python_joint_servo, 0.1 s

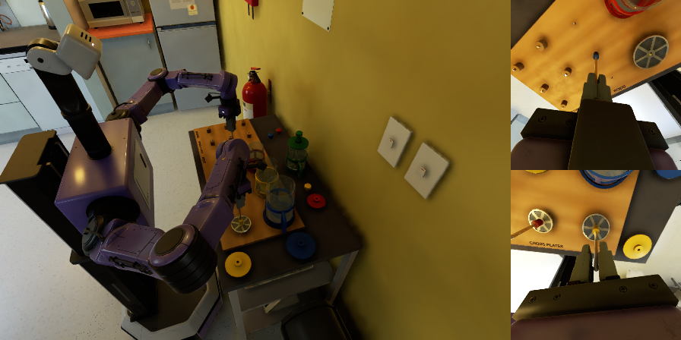R joints 129 44 64 120 86 95 20, 405 -134 140, 0 0 -100, 32 -95 0, 15. L joints 103 62 89 108 -39 -122 44, 476 268 149, 0 0 -100, -70 -71 0, 5. Torso joints 666. Base. Camera 322 -675 818, 19 69 -70, 96 -29 -3
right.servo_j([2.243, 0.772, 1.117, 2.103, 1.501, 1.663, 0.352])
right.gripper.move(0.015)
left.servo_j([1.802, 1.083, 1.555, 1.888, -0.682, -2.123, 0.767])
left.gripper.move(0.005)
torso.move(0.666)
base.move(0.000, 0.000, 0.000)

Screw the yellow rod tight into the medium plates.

right.servo_j([2.254, 0.775, 1.106, 2.107, 1.508, 1.651, -0.275])
left.servo_j([1.859, 1.068, 1.543, 1.885, -0.619, -2.162, 0.832])
left.gripper.move(0.000)
